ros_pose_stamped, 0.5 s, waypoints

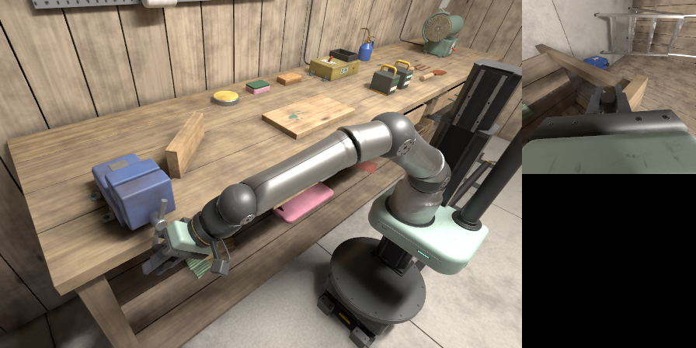R 847 -206 841, 71 -32 -63, 67 0 75, 22. Camera 923 167 1358, -54 -57 -62, -76 65 6
pose: {position: {x: 0.8475, y: -0.2063, z: 0.8413}, orientation: {x: 0.683, y: 0.591, z: 0.181, w: 0.390}}
gripper: {position: 0.0219}

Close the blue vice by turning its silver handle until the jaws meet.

pose: {position: {x: 0.8700, y: -0.2080, z: 0.9314}, orientation: {x: 0.682, y: 0.592, z: 0.182, w: 0.389}}
gripper: {position: 0.0164}
